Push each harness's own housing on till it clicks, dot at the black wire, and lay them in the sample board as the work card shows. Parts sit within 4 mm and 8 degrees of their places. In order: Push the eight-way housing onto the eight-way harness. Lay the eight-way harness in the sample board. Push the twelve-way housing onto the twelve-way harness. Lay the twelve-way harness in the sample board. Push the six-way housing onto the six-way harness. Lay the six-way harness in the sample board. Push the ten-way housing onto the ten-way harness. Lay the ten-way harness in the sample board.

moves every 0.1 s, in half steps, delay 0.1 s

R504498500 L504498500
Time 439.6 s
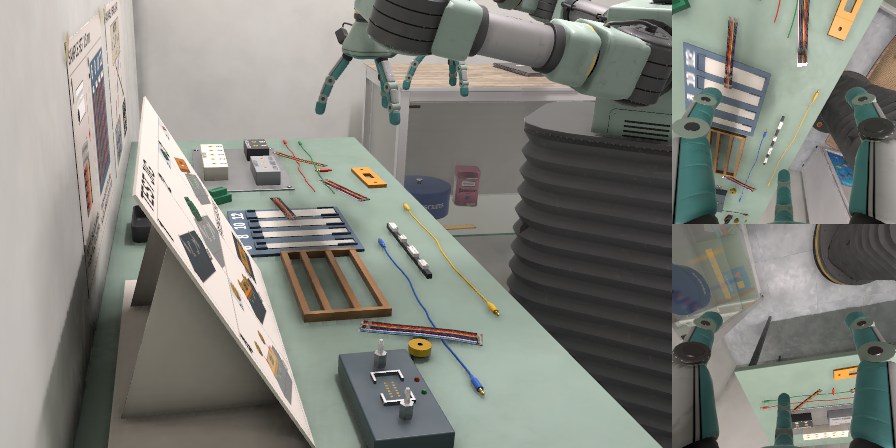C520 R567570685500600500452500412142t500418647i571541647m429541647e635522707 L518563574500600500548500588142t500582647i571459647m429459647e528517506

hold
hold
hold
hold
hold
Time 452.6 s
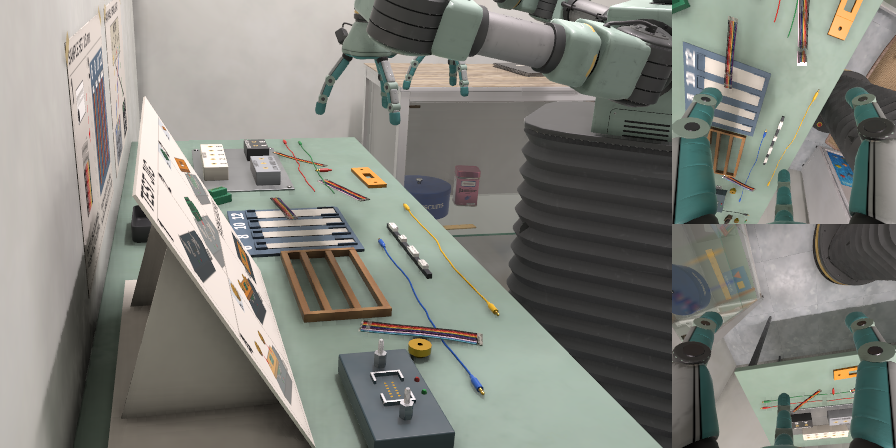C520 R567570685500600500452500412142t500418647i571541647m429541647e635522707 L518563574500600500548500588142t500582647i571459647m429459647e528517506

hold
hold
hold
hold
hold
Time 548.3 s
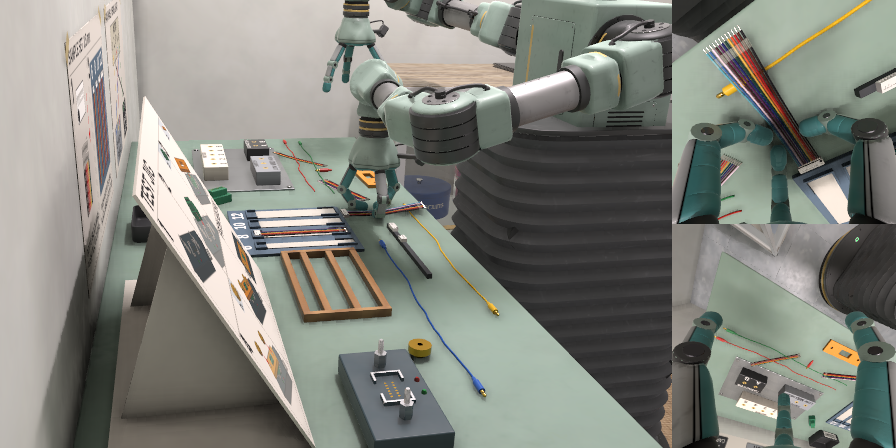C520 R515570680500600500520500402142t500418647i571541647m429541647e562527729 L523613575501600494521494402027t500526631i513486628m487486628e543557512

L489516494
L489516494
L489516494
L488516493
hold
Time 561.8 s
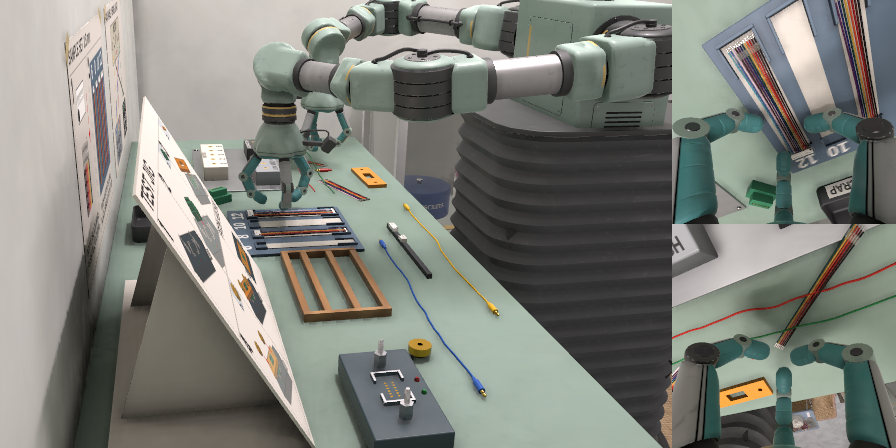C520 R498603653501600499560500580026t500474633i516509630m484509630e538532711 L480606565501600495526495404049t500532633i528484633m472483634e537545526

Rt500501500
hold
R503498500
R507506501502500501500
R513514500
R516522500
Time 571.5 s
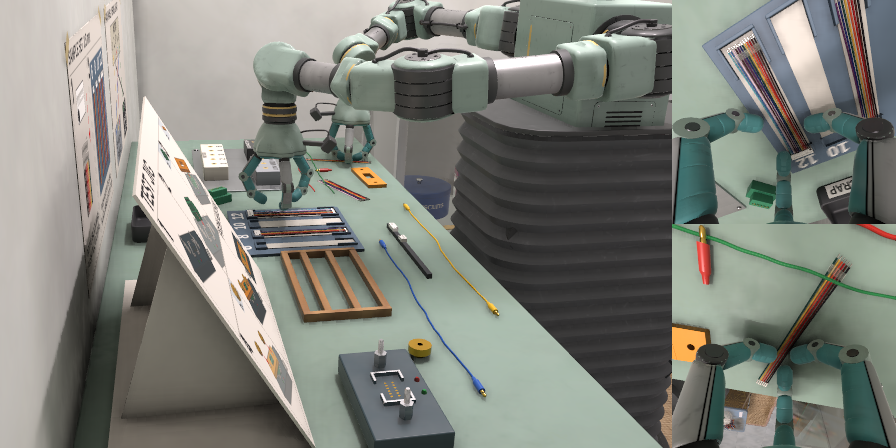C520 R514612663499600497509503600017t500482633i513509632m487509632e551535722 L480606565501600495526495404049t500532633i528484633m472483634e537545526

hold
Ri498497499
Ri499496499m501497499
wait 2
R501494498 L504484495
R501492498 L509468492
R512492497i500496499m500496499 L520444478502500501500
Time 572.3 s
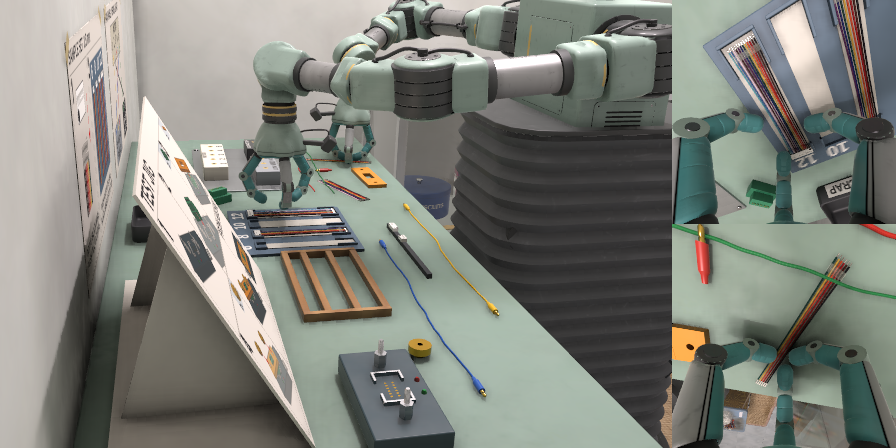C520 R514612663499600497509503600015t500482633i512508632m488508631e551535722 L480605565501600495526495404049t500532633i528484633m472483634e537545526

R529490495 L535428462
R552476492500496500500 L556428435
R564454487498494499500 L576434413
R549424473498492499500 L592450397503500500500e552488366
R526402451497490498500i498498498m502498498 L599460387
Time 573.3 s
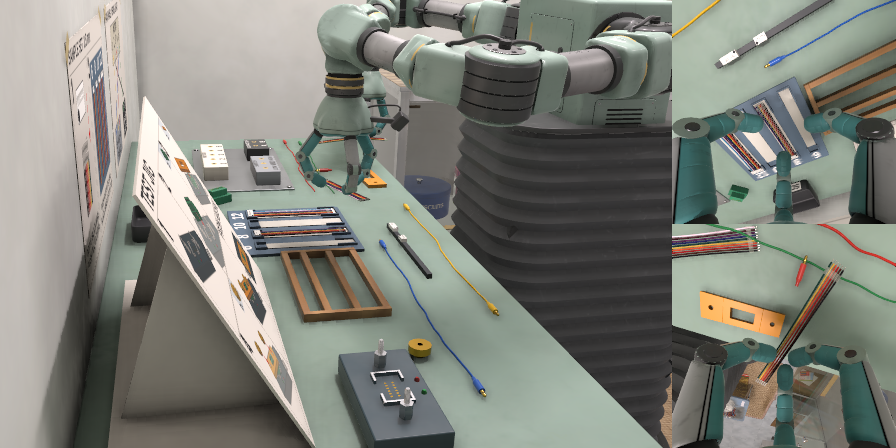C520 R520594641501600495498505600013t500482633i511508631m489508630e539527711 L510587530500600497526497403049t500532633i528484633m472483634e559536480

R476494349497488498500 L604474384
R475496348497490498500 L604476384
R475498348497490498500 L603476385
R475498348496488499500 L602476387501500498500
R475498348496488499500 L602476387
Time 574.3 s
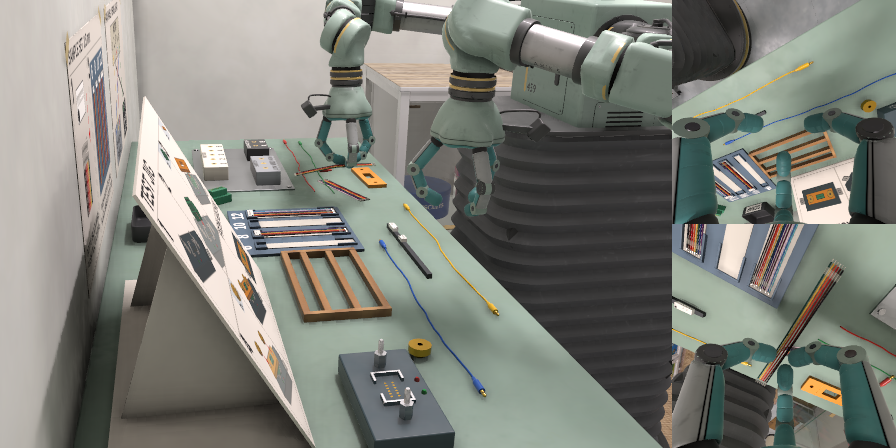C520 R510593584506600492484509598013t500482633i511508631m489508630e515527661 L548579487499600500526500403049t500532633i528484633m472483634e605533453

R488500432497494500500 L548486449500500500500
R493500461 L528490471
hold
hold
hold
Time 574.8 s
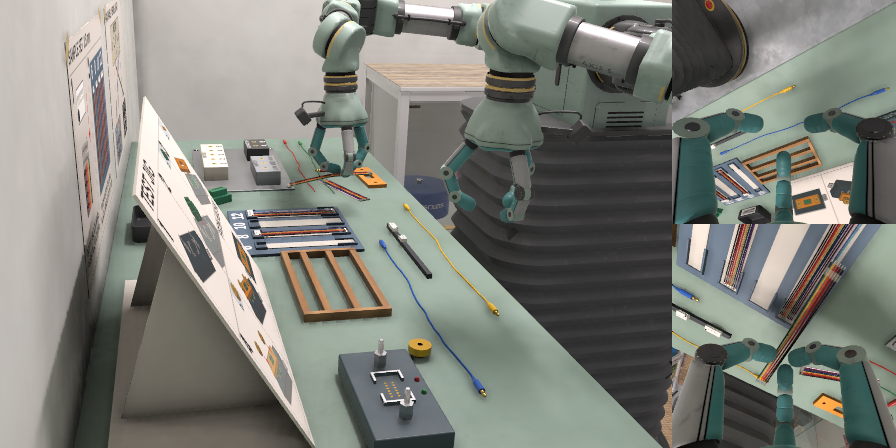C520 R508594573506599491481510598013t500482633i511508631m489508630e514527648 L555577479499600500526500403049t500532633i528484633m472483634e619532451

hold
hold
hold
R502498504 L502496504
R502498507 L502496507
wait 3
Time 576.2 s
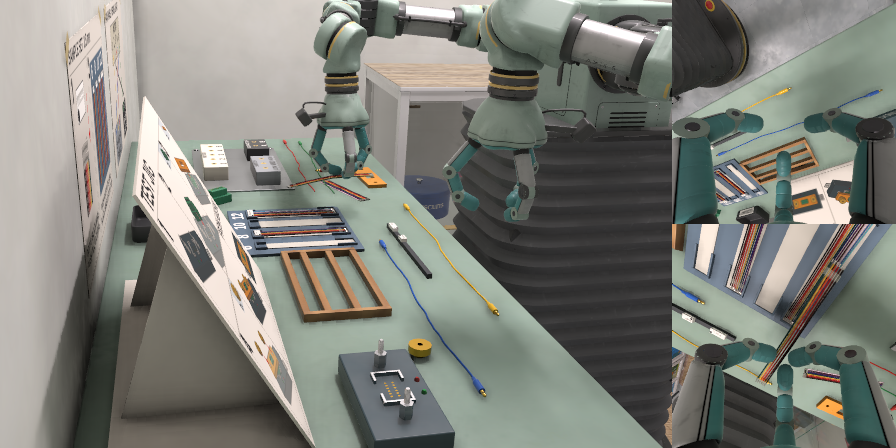C520 R509594569506599490481511598013t500482633i511508631m489508630e514527644 L556576475500600499526500403049t500532633i528484633m472483634e620532447

B500551501
B500554501
B500552500
B500546500
B500535500
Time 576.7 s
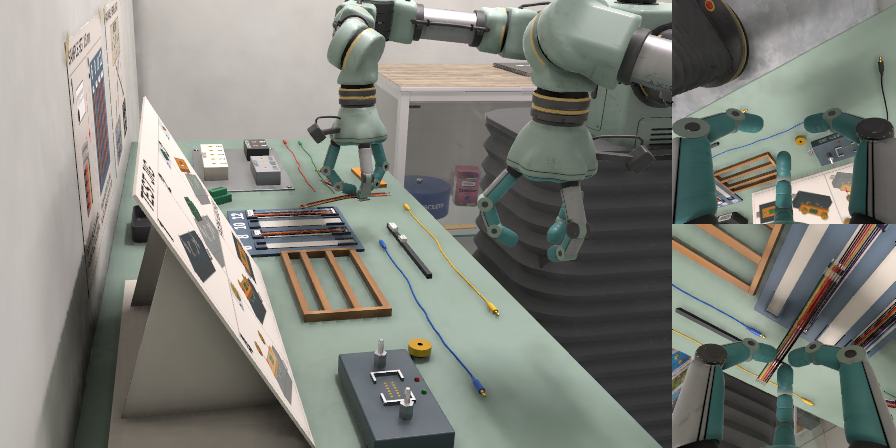C520 R515594540506599492480509598013t500482633i511508631m489508630e519527618 L562577446499600501526501403049t500532633i528484633m472483634e625532421

B500522500
R501498508498500499500 B500509500
hold
hold
hold
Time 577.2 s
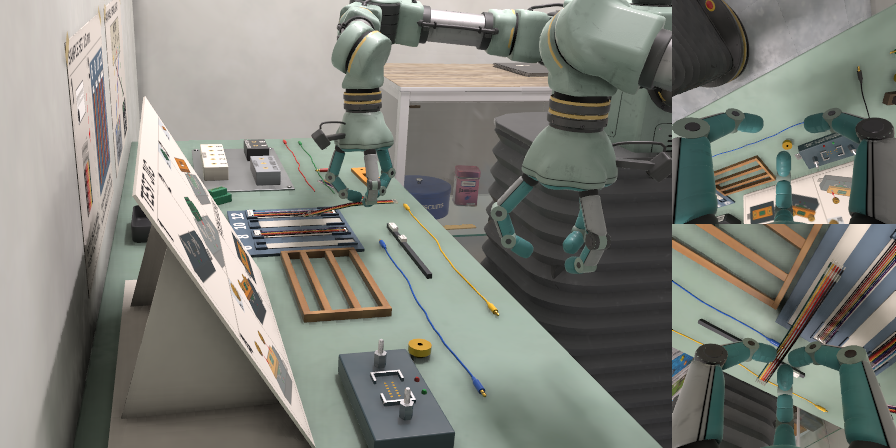C520 R516594534506599491481510598013t500482633i511508631m489508630e522528609 L564577440499600500526500403049t500532633i528484633m472483634e627532411

hold
hold
hold
hold
R502500504 L502496504
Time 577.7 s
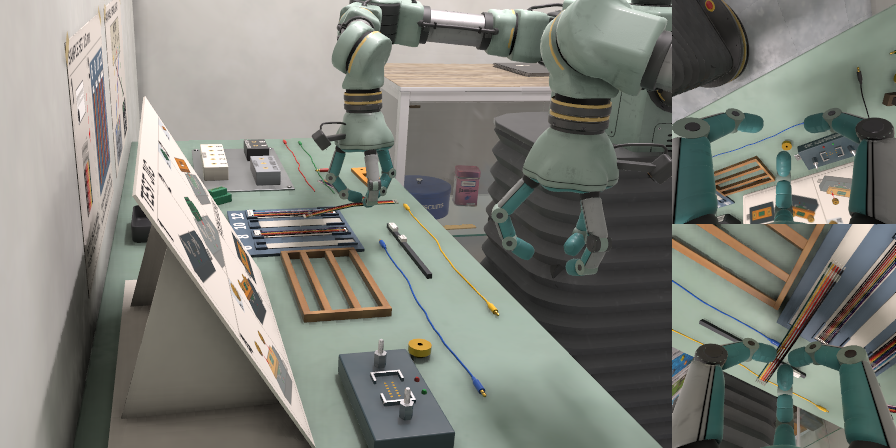C520 R517594533506599491480510598013t500482633i511508631m489508630e521528608 L564577439500600500526500403049t500532633i528484633m472483634e627532411

R502510504
R503526502
R505552507499500507500
R504570508497500513500
R504572508
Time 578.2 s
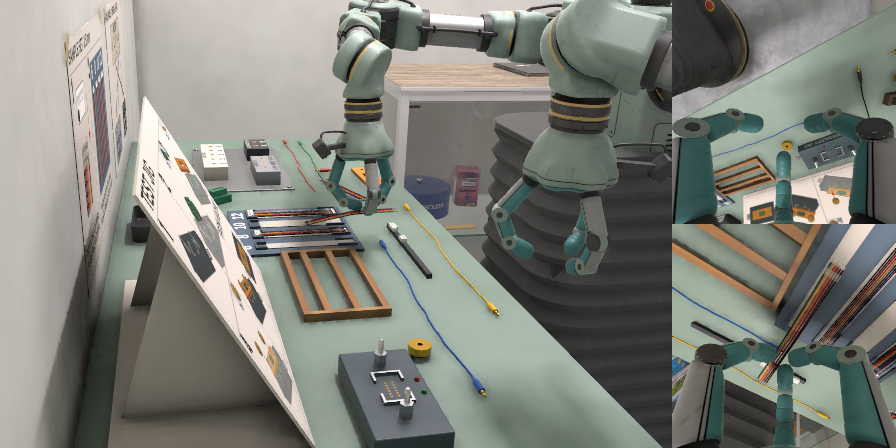C520 R517599534505599491480510598013t500482633i511508631m489508630e521530608 L564577439499600500526500403049t500532633i528484633m472483634e627532411

R505558507497500508500
R503536505
hold
hold
hold
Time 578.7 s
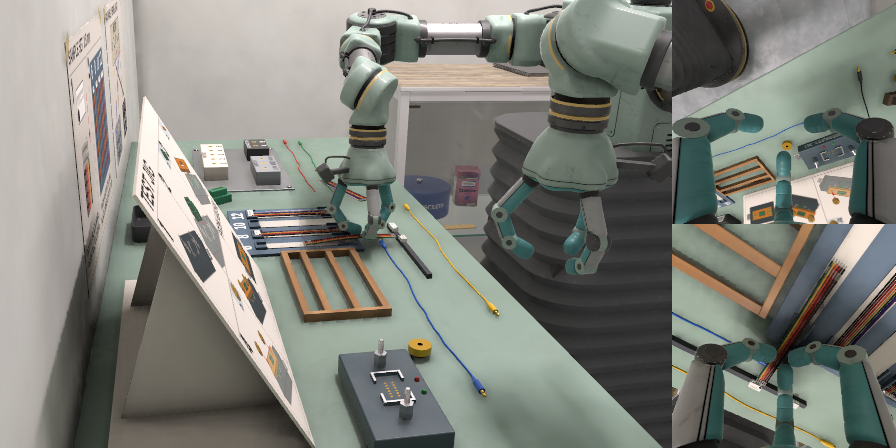C520 R517608534501599490480510597013t500482633i511508631m489508630e521536610 L564577439500600500526500403049t500532633i528484633m472483634e627532411

hold
R504500501499500502500
R508502499
R510502500496500502500
R510502500
hold
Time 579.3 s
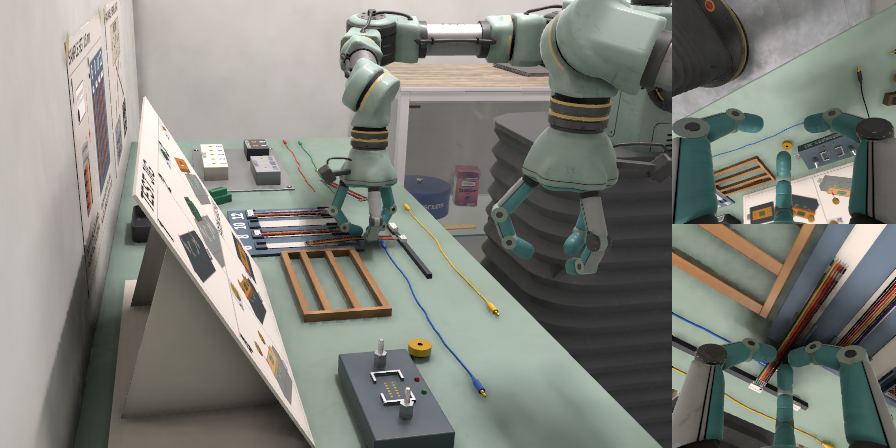C520 R518609534500599489480511597013t500482633i511508631m489508630e521537610 L564577439500600500526500403049t500532633i528484633m472483634e627532411

hold
hold
R503498500500498497500
hold
R504498501
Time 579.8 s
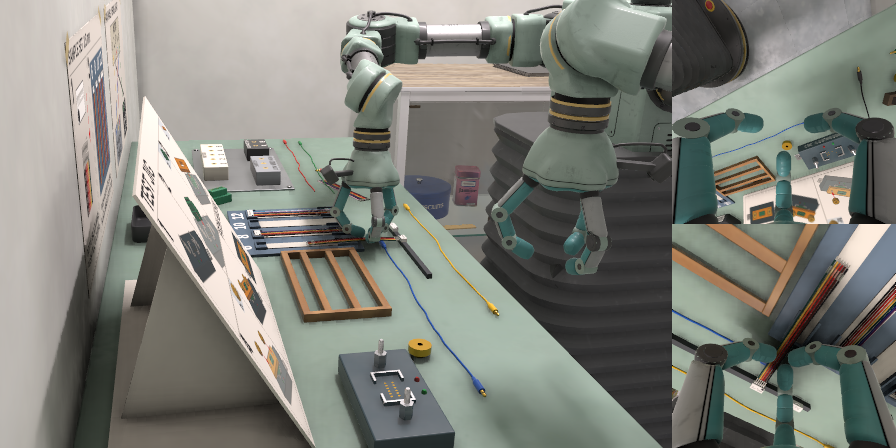C520 R518609534500599488480512597013t500482633i511508631m489508630e521538610 L564577439500600500526500403049t500532633i528484633m472483634e627532411

hold
hold
R505496504
R505496504
R506496502
R506498502
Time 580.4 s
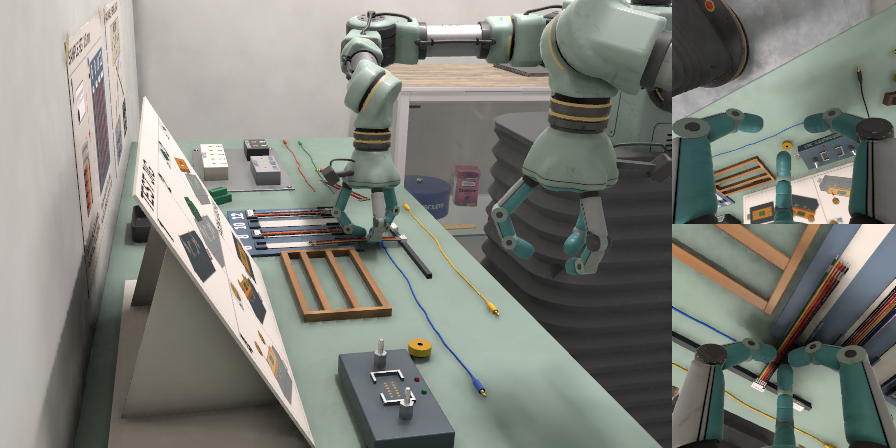C520 R519609534501599488479512597013t500482633i511508631m489508630e521538610 L564577439500600500526500403049t500532633i528484633m472483634e627532411

R505498504501502498500
R503498502
hold
R502498501500500500500
hold
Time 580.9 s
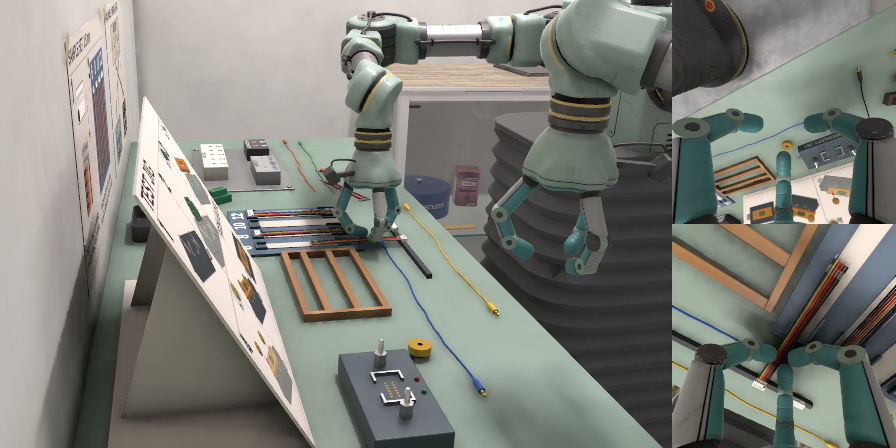C520 R519609534502599488480512597013t500482633i511508631m489508630e521538610 L564577439500600500526500403049t500532633i528484633m472483634e627532411

hold
R505498504
R508498503499500502500
R509498505
hold
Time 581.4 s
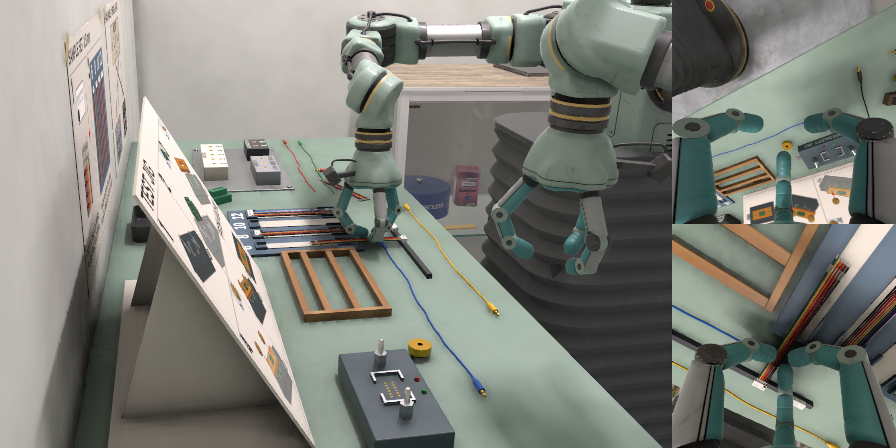C520 R520609534502599488480512597013t500482633i511508631m489508630e521538610 L564577439500600500526500403049t500532633i528484633m472483634e627532411

R508496503
hold
hold
hold
R502486504501498493500
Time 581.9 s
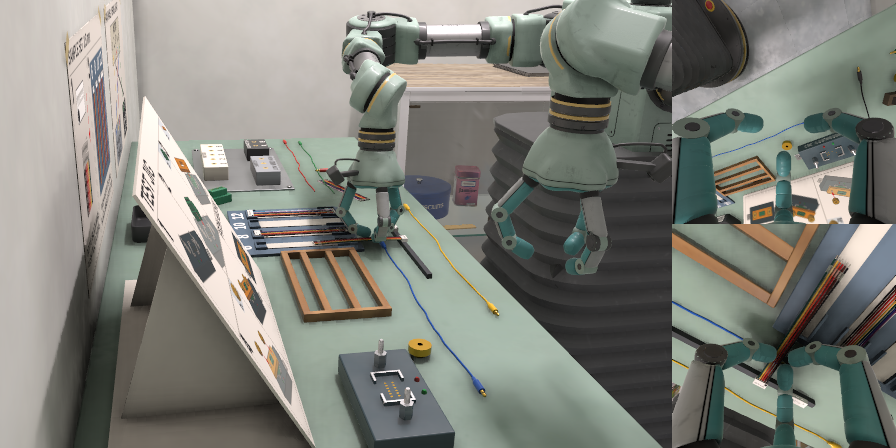C520 R521609534501599488480512597013t500482633i511508631m489508630e521538611 L564577439500600500526500403049t500532633i528484633m472483634e627532411

R499472507502500484500
R499456514504510475500
R500448520504524470500
R501452524502546471500
R503462525502566478500
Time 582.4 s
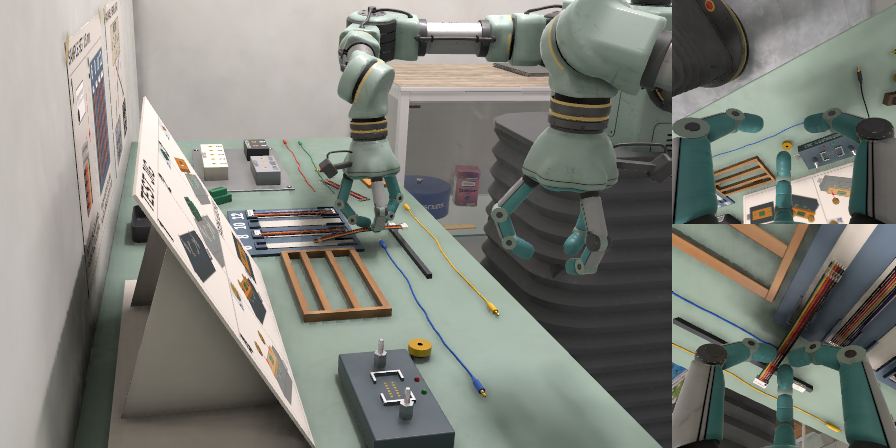C520 R521604536511599490485512598013t500482633i510508631m489508630e521536612 L564577439500600500526500403049t500532633i528484633m472483634e627532411

R505472529501580488500
R505478529502588494500
R505482532501590496500
R505486532501590498500
R505488532501592498500
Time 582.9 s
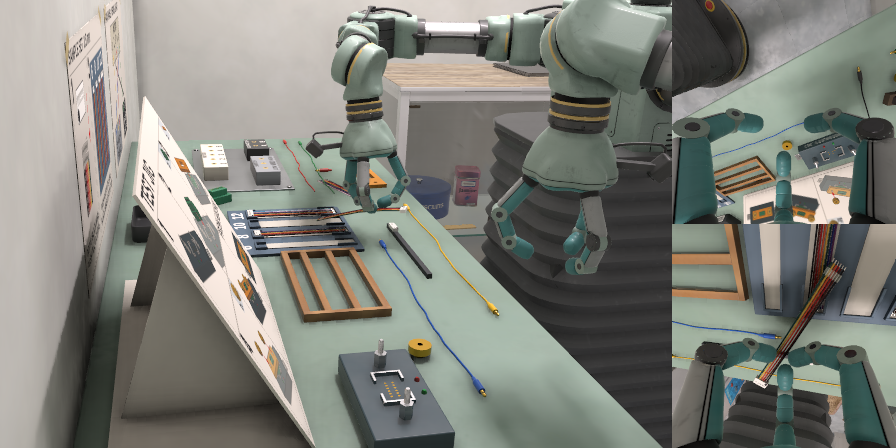C520 R521599541514598483537511592013t500482633i510508631m489508630e522536620 L564577439500600500526500403049t500532633i528484633m472483634e627532411

R505490532501592498500
R507492533501592498500
R507494533501592498500
R507496533500592500500
R505498532498592499500
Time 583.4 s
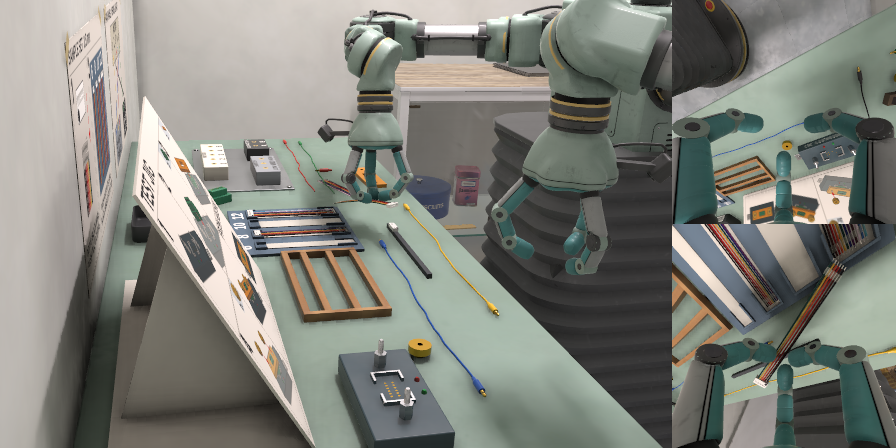C520 R522597547501598479587509549013t500482633i510508631m489508630e524540631 L564577439500600500526500403049t500532633i528484633m472483634e627532411

R505500532498592499500
R505502532500592497500
R505504532500592497500
R506506531500592497500
R506506531500592500500
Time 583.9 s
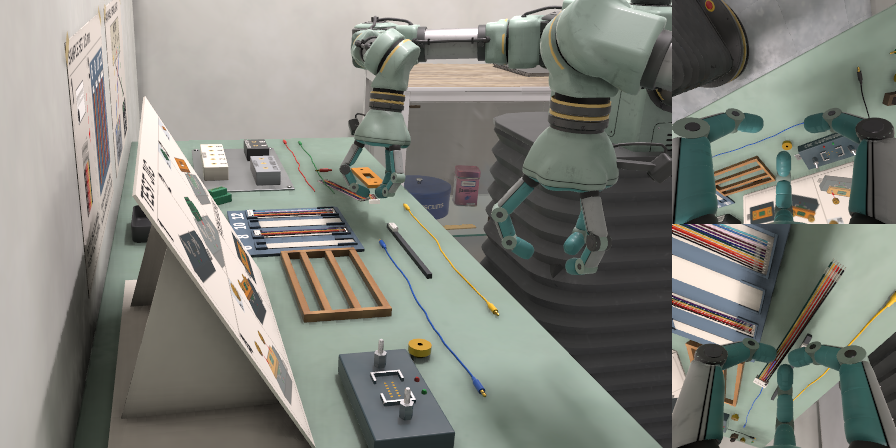C520 R522598553491598481599508494013t500482633i510508631m489508630e525543634 L564577439500600500526500403049t500532633i528484633m472483634e627532411

R505508529500592500500
R505512529500592500500
R505514527498592499500
R506516525498592499500
R504518524498592499500
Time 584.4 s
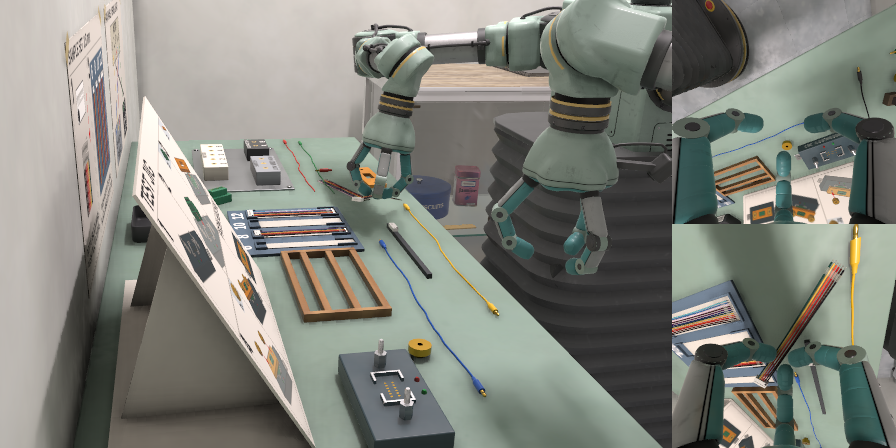C520 R522600559482598490577508437013t500482633i510508631m489508630e526547634 L564577439500600500526500403049t500532633i528484633m472483634e627532411

R504520521498592499500e498518483
R502524520501588496500e498516483
R501530521504570488500
R501538524506546479500
R501540524506524477500
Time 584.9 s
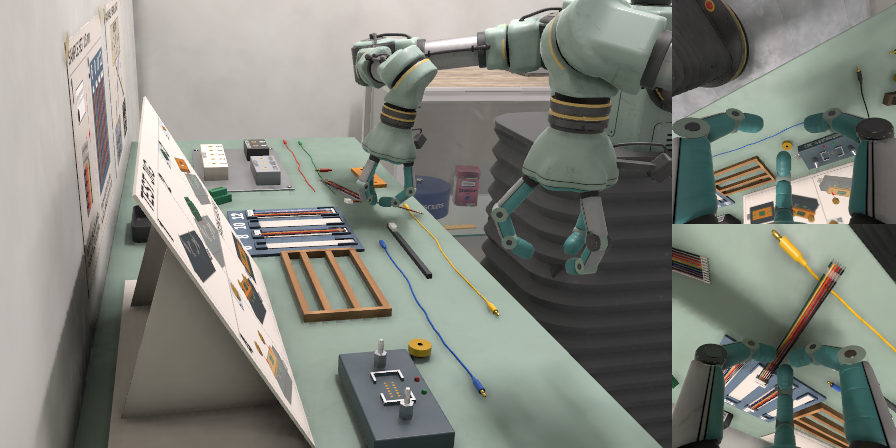C520 R523605563482598501529506404013t500482633i510508631m489508630e526551632 L564577439499600500526500403049t500532633i528484633m472483634e627532411

R501538521504512475500
R500530516503504480500
R501522511502502484500
R501512508
hold
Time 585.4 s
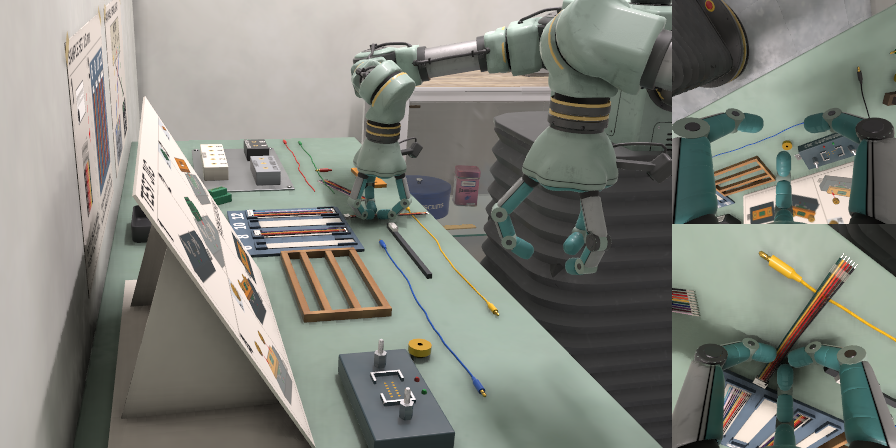C520 R523612566497600506519506402013t500482633i510508630m489508630e527556633 L564577439500600500526500403049t500532633i528484633m472483634e627532411

hold
hold
hold
hold
Rt500505498i498496499m502497499
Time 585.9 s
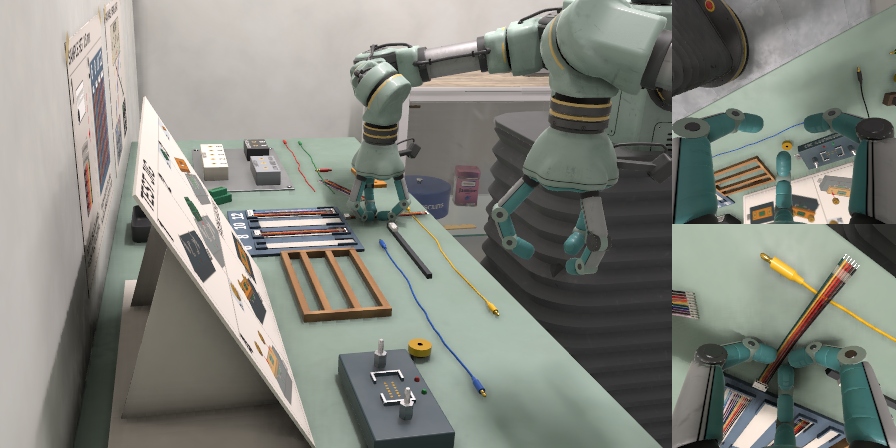C520 R523612567499600506519506402013t500483632i510508631m490509630e527556633 L564577439499600500526500403049t500532633i528484633m472483634e627532411

R502504501t500506497i496495497m503496498
hold
hold
hold
R500506503t500506497m502495498
hold
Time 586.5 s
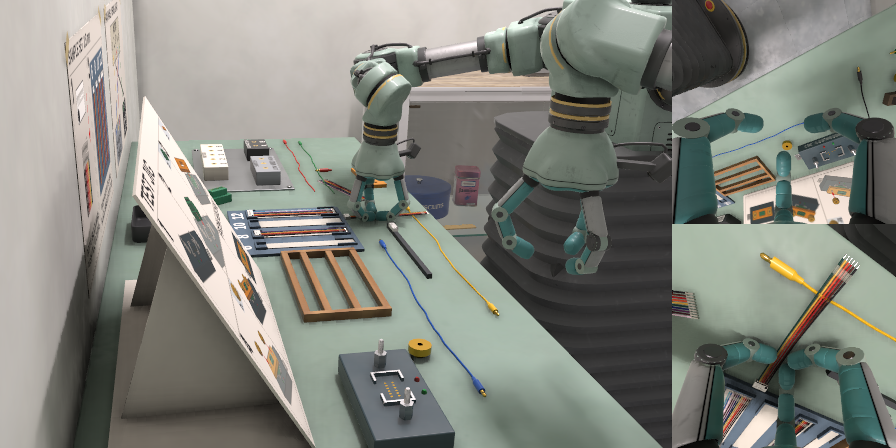C520 R523613567499600506518507402011t500483632i508509630m491509630e527556633 L564577439499600500526500403049t500532633i528484633m472483634e627532411

hold
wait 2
R499504502
R496504502
R494504501
R492504501
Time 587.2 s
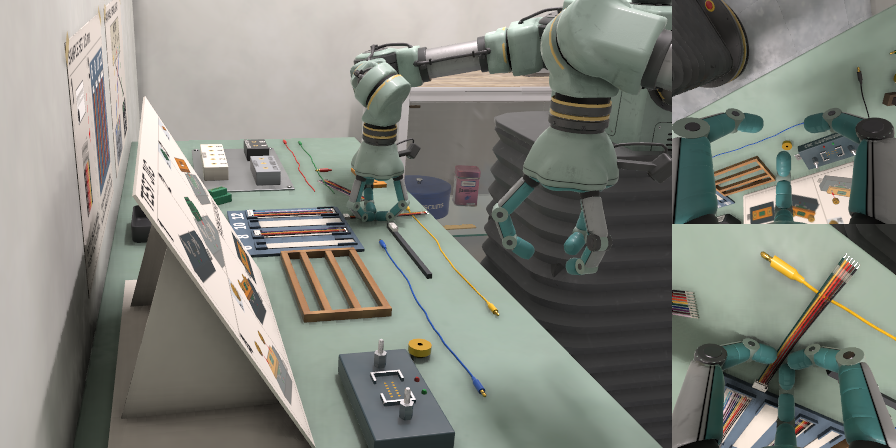C520 R522613567499600506518507402011t500483632i508509630m491509630e527556633 L564577439499600500526500403049t500532633i528484633m472483634e627532411

R492504501
R492504501
R492504501
R490504500
hold
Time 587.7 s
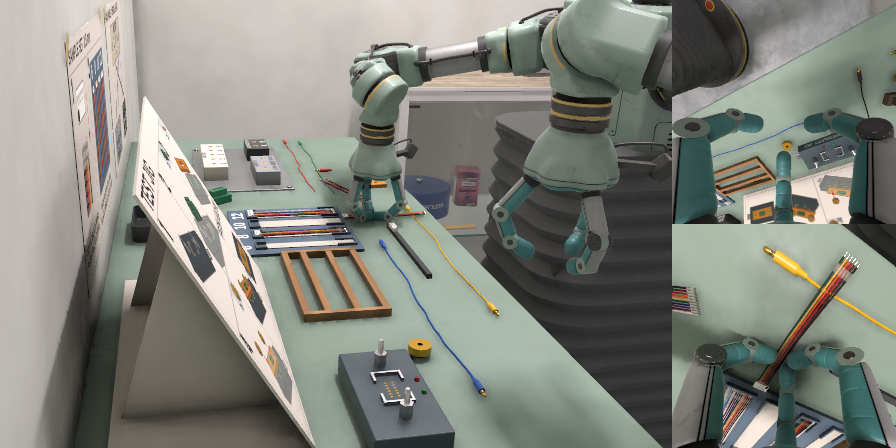C520 R522613567499600507518507402011t500483632i508509630m492509630e527556633 L564577439499600500526500403049t500532633i528484633m472483634e627532411

hold
hold
R499498502
R503492502t500504499i499496499m499497500
Rt500501500i500499500m500499500
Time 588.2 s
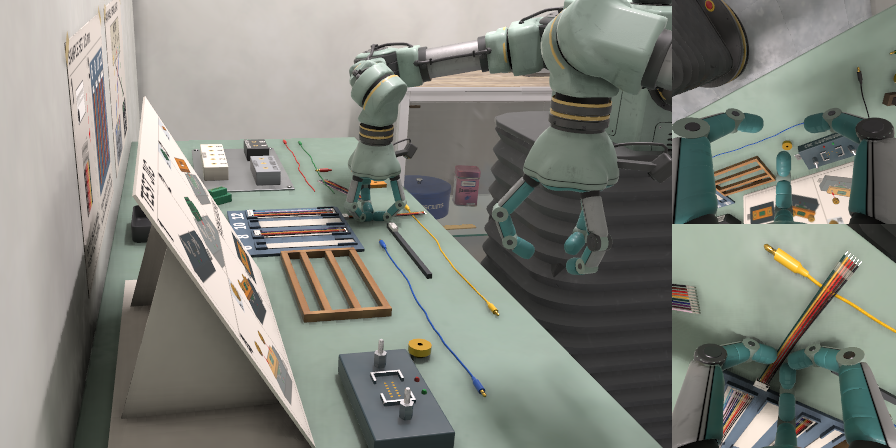C520 R521613567499600507518507402011t500483632i508509630m493509630e527556633 L564577439499600500526500403049t500532633i528484633m472483634e627532411

R503492502t500499500i501500500m499501500
Rt500498499i502502500m498502500
Rt500496499i503502500m497502500
Rt500493500i509504501m490504501
Rt500495501i509503502m490503502
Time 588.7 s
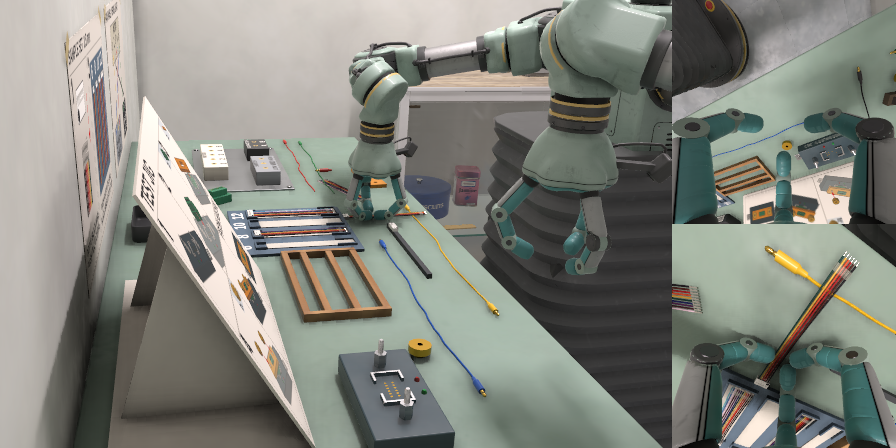C520 R522612567499600506519506402020t500478631i512511630m489511630e527555633 L564577439499600500526500403049t500532633i528484633m472483634e627532411

Ri508502502m491502502
Rm495500502
hold
R503498502i502500500
R508494503494500501500m499500500
R511492506490500500500m499500500
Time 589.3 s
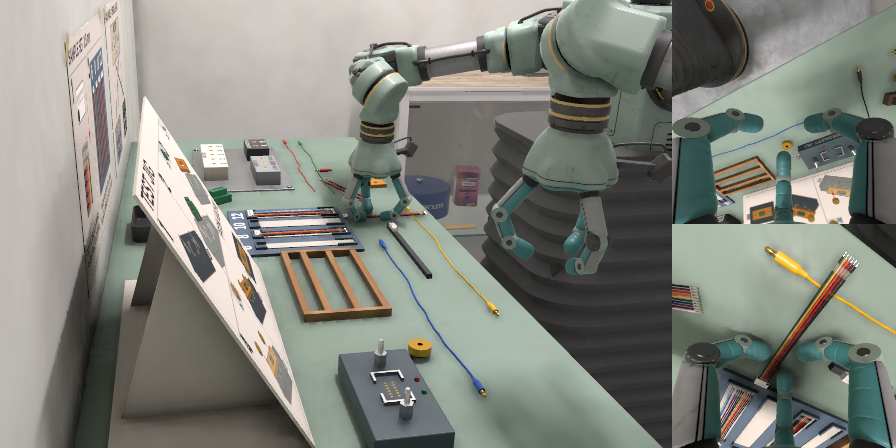C520 R522612567499600506519506402032t500475632i520513632m480512632e527555633 L564577439500600500526500403049t500532633i528484633m472483634e627532411

R511492506
hold
hold
R502498501
hold
